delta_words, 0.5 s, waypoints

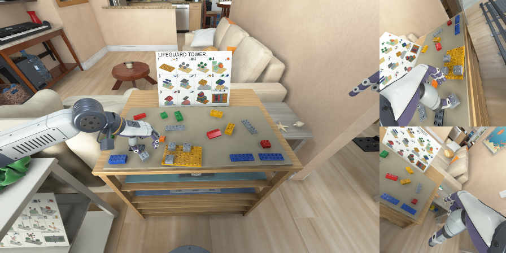R 421 193 260, 0 100 0, 0 0 100, 72, tips 15 -12 123, 15 105 124, 6 44 74, -10 40 66, -21 39 60. L -162 435 323, 1 100 0, -86 1 -50, 43, tips 15 -18 124, 24 -75 125, 7 -75 125, -10 -39 65, -22 -39 57. Base. Head 0 45. Camera 522, 0 71 71, 100 0 0

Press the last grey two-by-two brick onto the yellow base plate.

R right 0 tipaway 0 close 1t500500500i500500500m500500501r500500500l500500500 L left 24 down 8 away 4 ccw 9 close 1t500500500i500500500m500500500r500499501l501500501 B500500500
